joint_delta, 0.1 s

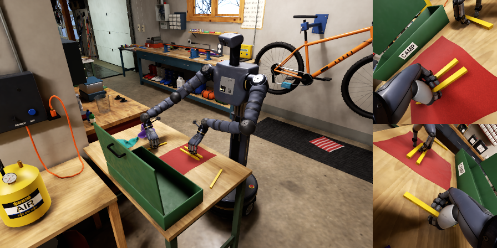R joints 48 27 -41 44 84 -74 -85, 609 -248 15, 0 -1 -100, 15 99 -1, 21, tips 15 28 124, 21 65 125, 4 63 125, -13 62 122, -28 66 109. L joints 55 21 -97 103 15 -77 91, 461 3 19, 0 0 -100, -100 7 0, 16, tips 16 -29 125, 22 -60 126, 4 -60 125, -12 -58 122, -28 -57 109. Torso joints 766. Base. Camera 1371 953 926, -59 -66 -46, -74 68 -2

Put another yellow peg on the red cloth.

R500500500500500500500492t500504500i500496500m500495500r500494500l500495500 L500500500500500500500510t500503500i500493500m500494500r500491500l500492500 B500500500
